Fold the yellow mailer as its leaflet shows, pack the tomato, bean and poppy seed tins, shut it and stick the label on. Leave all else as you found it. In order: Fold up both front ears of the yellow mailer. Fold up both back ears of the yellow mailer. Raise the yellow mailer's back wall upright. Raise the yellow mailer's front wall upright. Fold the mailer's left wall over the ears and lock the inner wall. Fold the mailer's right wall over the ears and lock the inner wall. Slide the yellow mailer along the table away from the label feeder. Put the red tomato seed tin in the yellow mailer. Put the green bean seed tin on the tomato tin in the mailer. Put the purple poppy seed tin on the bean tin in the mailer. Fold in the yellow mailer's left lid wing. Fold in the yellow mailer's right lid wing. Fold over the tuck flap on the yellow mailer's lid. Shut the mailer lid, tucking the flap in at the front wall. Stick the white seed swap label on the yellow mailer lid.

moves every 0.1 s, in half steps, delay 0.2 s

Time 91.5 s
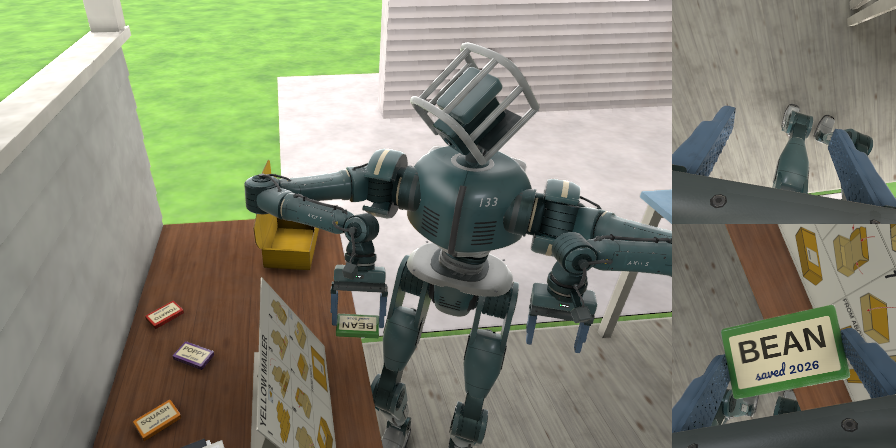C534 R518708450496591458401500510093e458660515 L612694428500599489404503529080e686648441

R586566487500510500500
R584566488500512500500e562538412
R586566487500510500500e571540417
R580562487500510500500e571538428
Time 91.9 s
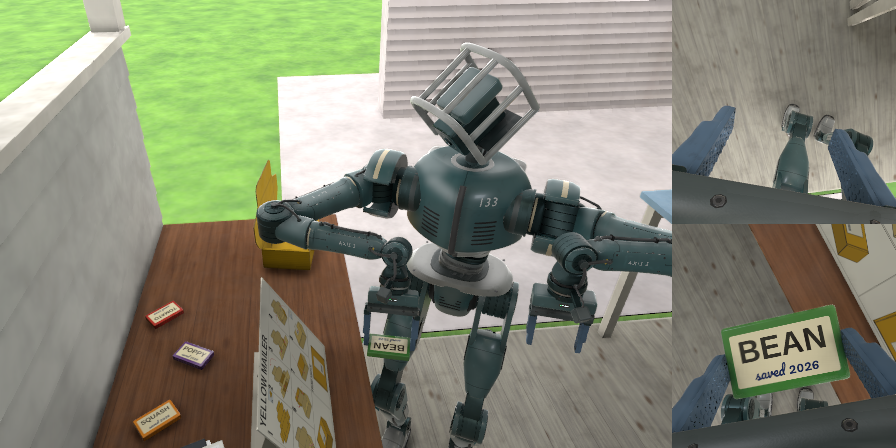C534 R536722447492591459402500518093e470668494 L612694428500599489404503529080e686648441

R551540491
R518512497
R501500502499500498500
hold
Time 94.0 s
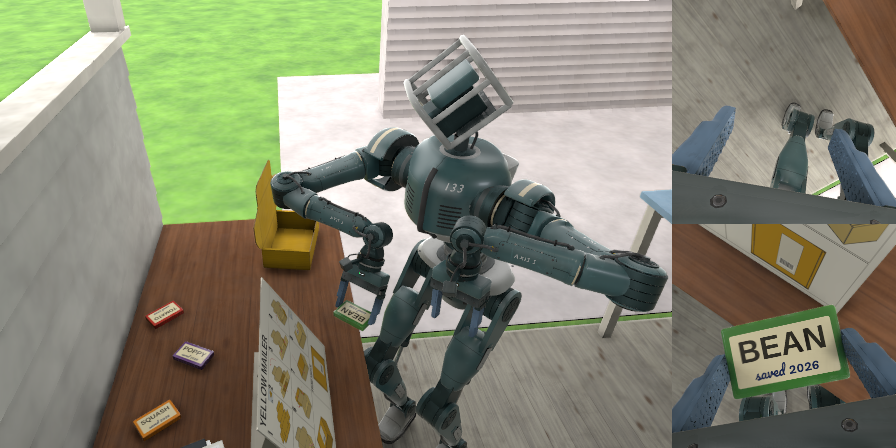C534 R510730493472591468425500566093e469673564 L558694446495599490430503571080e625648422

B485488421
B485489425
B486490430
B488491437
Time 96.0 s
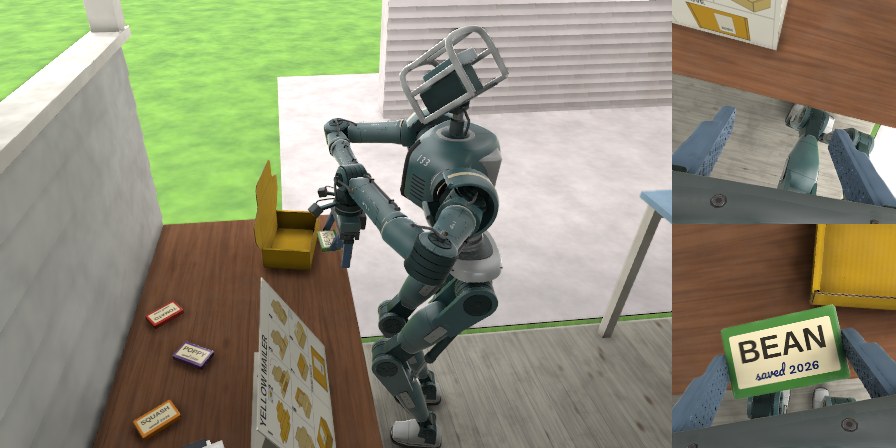C534 R494730574458591493485500599093e507673655 L501694508490599496491503600080e537649446

B511487419
B511486419
B511486416
B512486416
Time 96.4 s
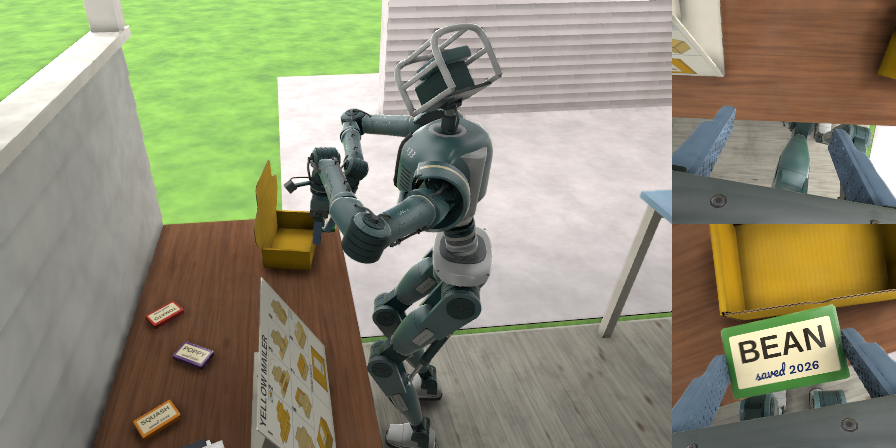C534 R493730601458591503507500600093e524673677 L485694535489599498514503599080e506648467

B512486417
B511486420
B510487425
B510488429
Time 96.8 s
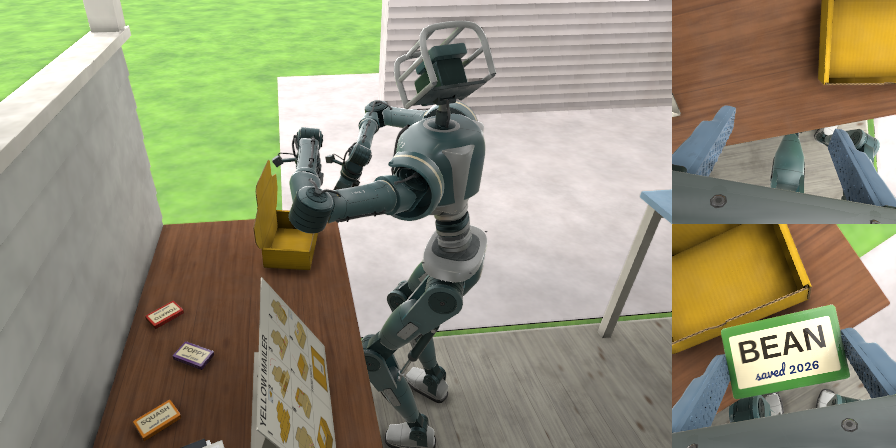C534 R499730630460591513531500595093e548673696 L476694567489599501537503593080e480648496

B509490436
B508491443
B507492451
B506493460
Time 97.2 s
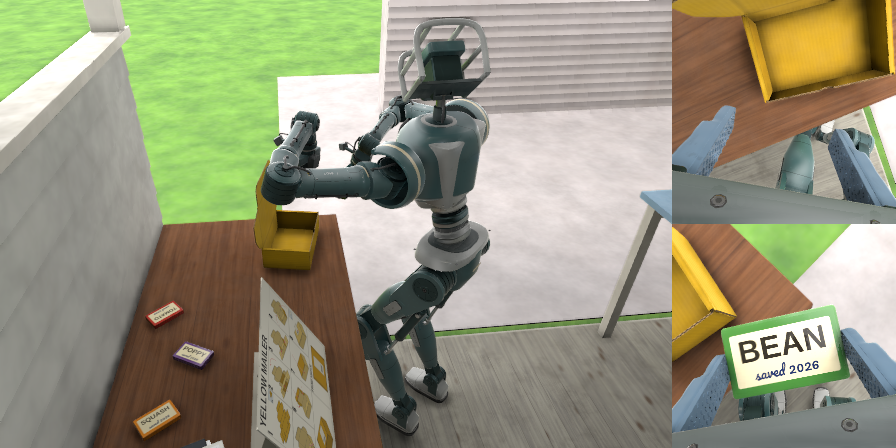C534 R510730651463591521550500587093e569673706 L474694595490599503555503583080e464648523

B504495469
B503497479
B502498489
hold
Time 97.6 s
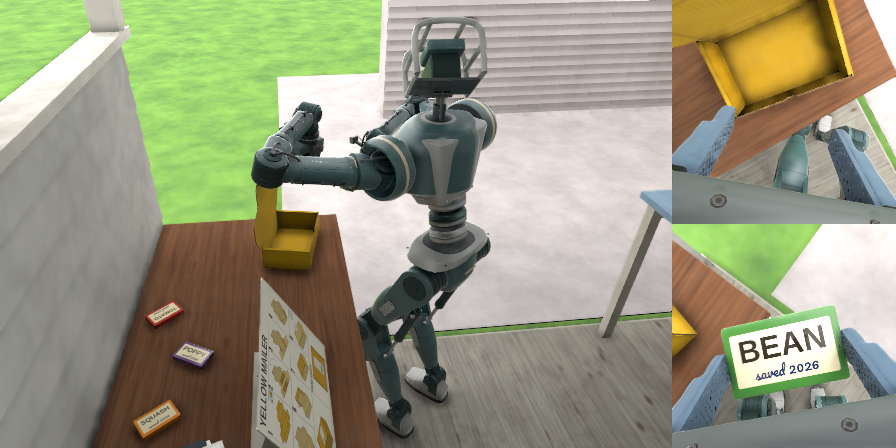C534 R517730662466591525559500581093e581673710 L476694610490599504564504577080e458648538

hold
hold
hold
hold
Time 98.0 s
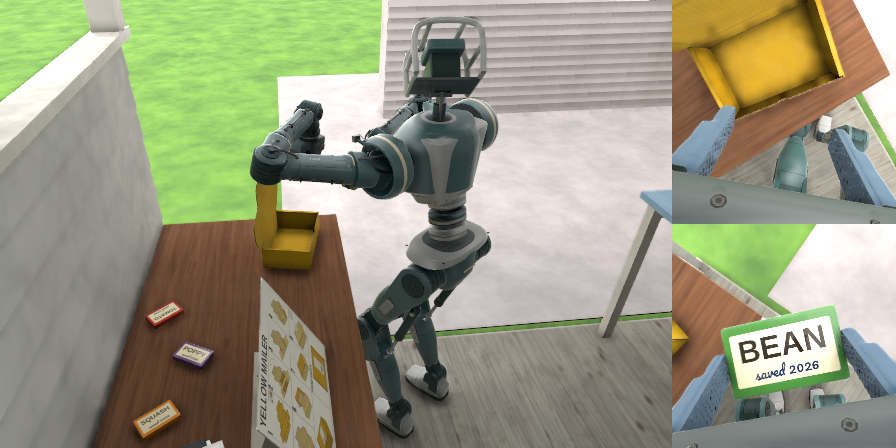C534 R518730663466591525560500580093e581673710 L476694612490599504565503576080e458649539

L476496460500490504500
L451492421499482509500
L440492402501478508500
L438492402499478509500
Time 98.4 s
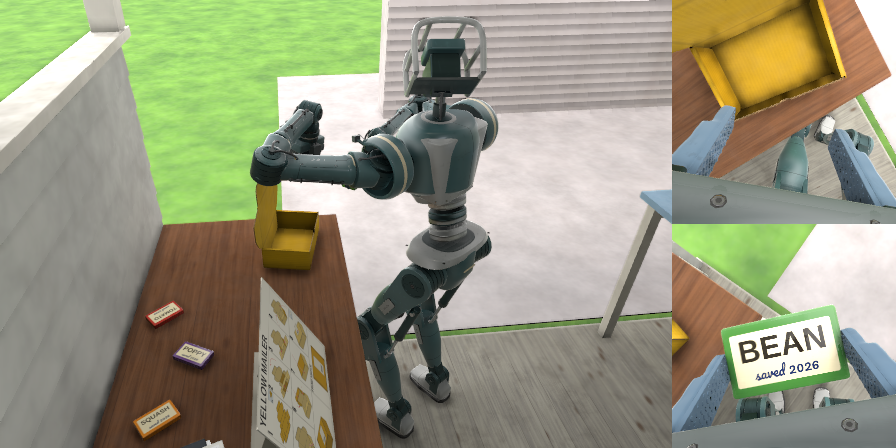C534 R518730664466591525560500580093e581673710 L472693607488599503561505579080e461652530

L438492402499478509500
L439492404498478512500
L438492402498476512500
L435494406498476512500
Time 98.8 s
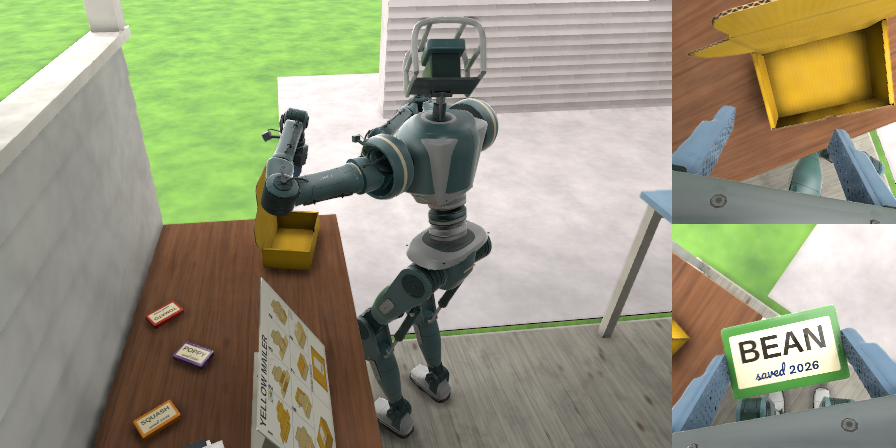C534 R518730663466591525560500580093e581673710 L460692586481598502548507588080e471662512

L429500411500474511500e549538457
L422508414498472512500e540536467
L417516423499470513500e532526478
L412524431499468513500e523516483
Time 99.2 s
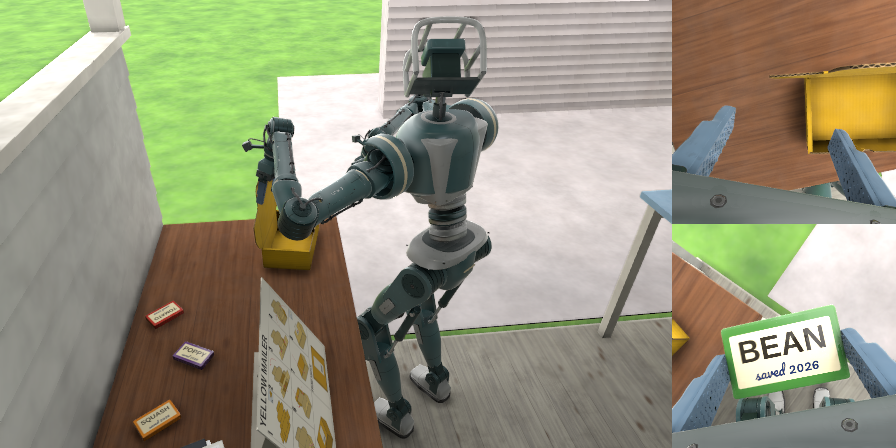C534 R518730663466591525560500580093e581673710 L445691566474597498530510595080e482670502

L405530441498466516500e510506493
L402536449498466516500
L399544458498466516500
L400548465501466517500
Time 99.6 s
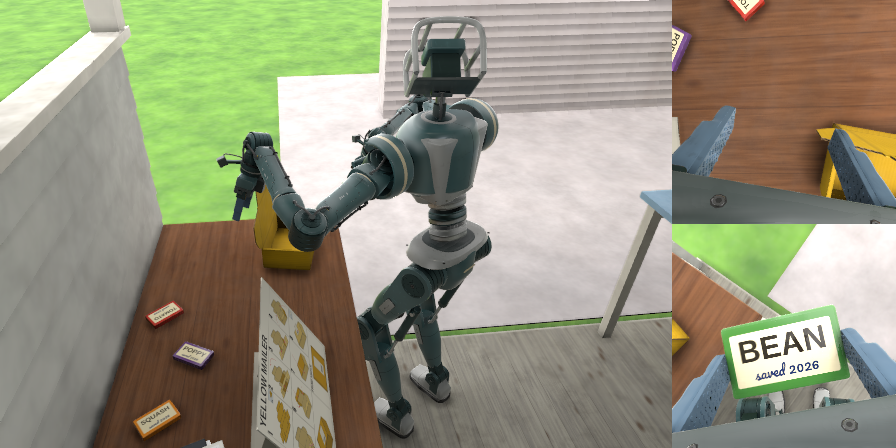C534 R518730663466591525560500580093e581673710 L427697552466594490506513599080e485672500

L403552468499464518500
L410556469499464518500
L418564472499464518500
L430570474501464517500
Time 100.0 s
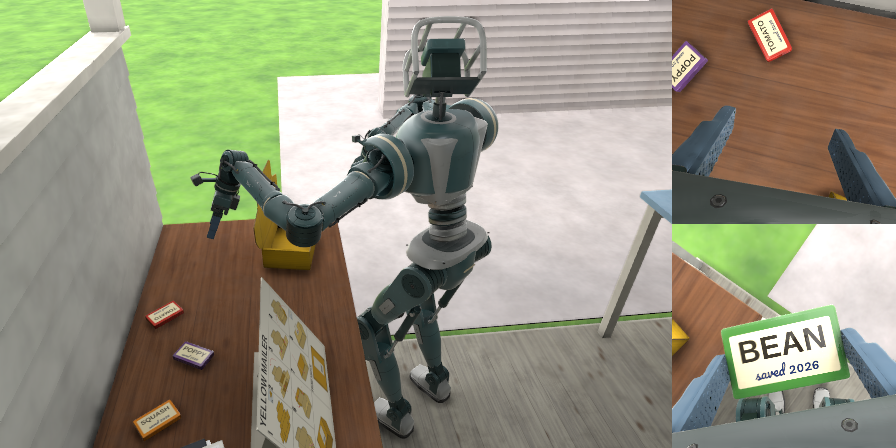C534 R518730663466591525560500580093e581673710 L407707544461590480479513597080e480669503

L442576477501464517500
L454582479499466518500
L464590483499466518500
L473596483501464517500
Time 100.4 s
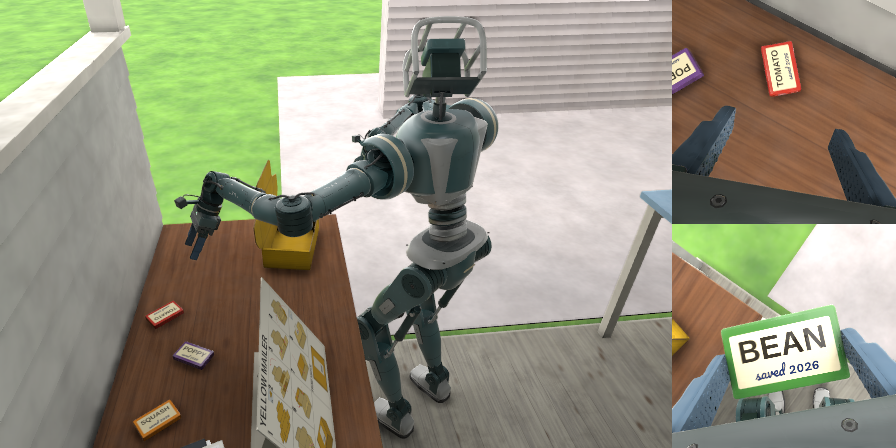C534 R518730663466591525560500580093e581673710 L393722538458585469453509588080e474666509

L478600485501464517500
L483594486501468517500
L491560493500480511500
hold
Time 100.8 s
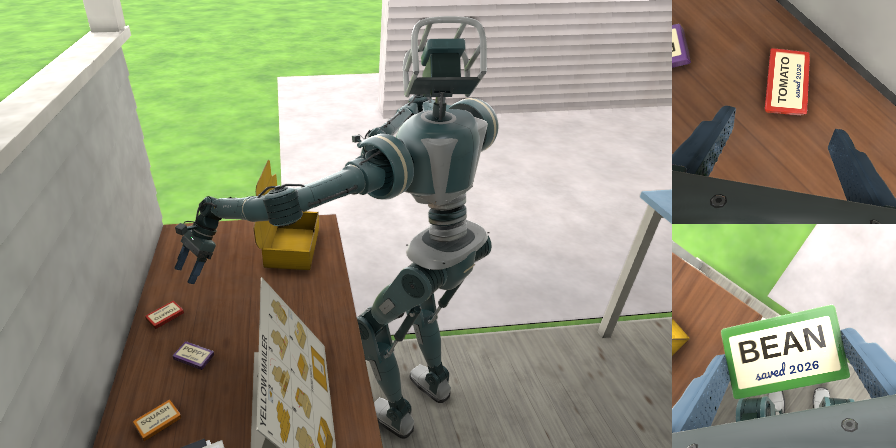C534 R518730663466591525560500580093e581673710 L388742534458580457431502573080e465666520

hold
L500498500
L497504497
L481518486
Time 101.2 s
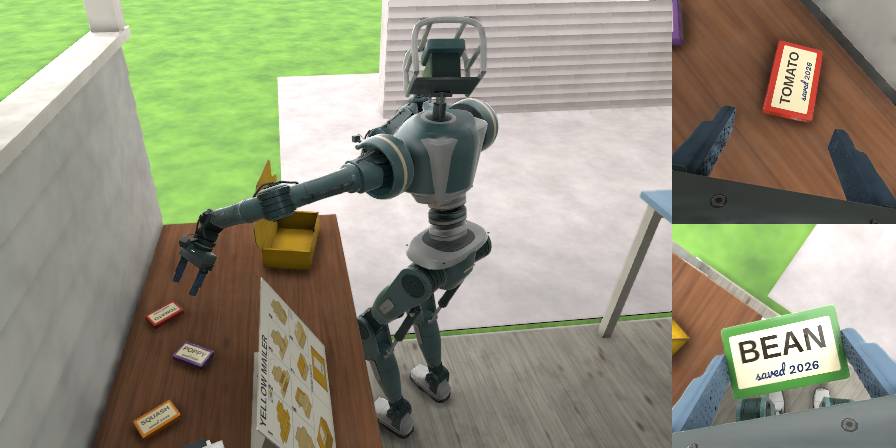C534 R518730663466591525560500580093e581673710 L387747533458579455427500568080e464666522

L466534476
L456542469500502500500
L458544468
L466538471
